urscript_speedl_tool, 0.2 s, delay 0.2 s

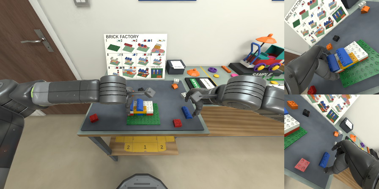R 230 365 273, 0 100 0, -8 0 100, 48, tips 15 3 125, 15 90 125, 6 44 74, -10 40 66, -21 39 59. L -62 371 288, 0 100 0, 1 0 -100, 49, tips 15 -3 124, 15 -91 125, 6 -43 69, -10 -41 60, -22 -41 53. Base. Head 0 34. Camera 436, 0 72 70, 100 0 0

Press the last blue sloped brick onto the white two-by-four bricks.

speedl(in_tool([0.000, 0.000, 0.000, 0.00, 0.00, 0.00]), a=5) # right
rq_move(127) # right
set_thumb([0.000, 0.000, 0.000]) # right
set_index([0.000, 0.000, 0.000]) # right
set_middle([0.000, 0.000, 0.000]) # right
set_ring([0.000, 0.000, 0.000]) # right
set_little([0.000, 0.000, 0.000]) # right
speedl(in_tool([0.000, 0.000, -0.046, 0.00, 0.00, 0.00]), a=5) # left
rq_move(126) # left
set_thumb([0.000, 0.000, 0.000]) # left
set_index([0.000, 0.000, 0.000]) # left
set_middle([0.000, 0.000, 0.000]) # left
set_ring([0.000, -0.001, 0.008]) # left
set_little([0.000, 0.000, 0.000]) # left
set_base([0.000, 0.000, 0.00])
set_head([0.00, 0.00])
